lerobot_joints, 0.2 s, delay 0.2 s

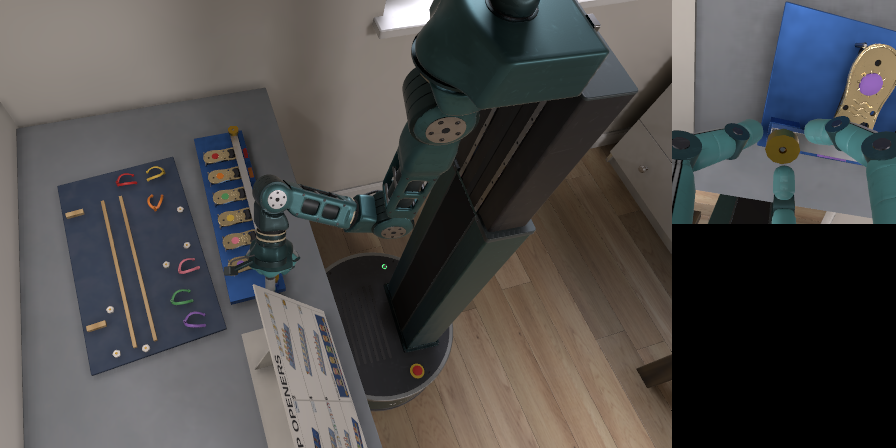R joints 10 -3 120 42 -107 110, 358 23 60, 0 0 -100, -23 -97 0, 40, tips 0 -28 152, 24 14 152, -25 15 152. Torso joints 714. Base. Camera 418 488 1135, -19 -46 -87, -97 24 9
{"j1.pos": 10.0, "j2.pos": -3.4, "j3.pos": 119.7, "j4.pos": 42.3, "j5.pos": -107.5, "j6.pos": 110.0, "grip.pos": 27, "thumb_x.pos": 0.0, "thumb_y.pos": -28.0, "thumb_z.pos": 152.2, "index_x.pos": 24.0, "index_y.pos": 13.9, "index_z.pos": 152.3, "middle_x.pos": -25.1, "middle_y.pos": 14.5, "middle_z.pos": 152.1, "t1.pos": 714.1, "forward.pos": 0.0, "left.pos": 0.0, "turn_left.pos": 0.0}

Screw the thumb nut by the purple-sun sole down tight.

{"j1.pos": 10.0, "j2.pos": -3.4, "j3.pos": 119.7, "j4.pos": 42.4, "j5.pos": -107.8, "j6.pos": 109.6, "grip.pos": 25, "thumb_x.pos": 0.0, "thumb_y.pos": -26.0, "thumb_z.pos": 152.2, "index_x.pos": 23.0, "index_y.pos": 12.8, "index_z.pos": 152.3, "middle_x.pos": -23.1, "middle_y.pos": 13.5, "middle_z.pos": 152.1, "t1.pos": 714.1, "forward.pos": 0.0, "left.pos": 0.0, "turn_left.pos": 0.0}
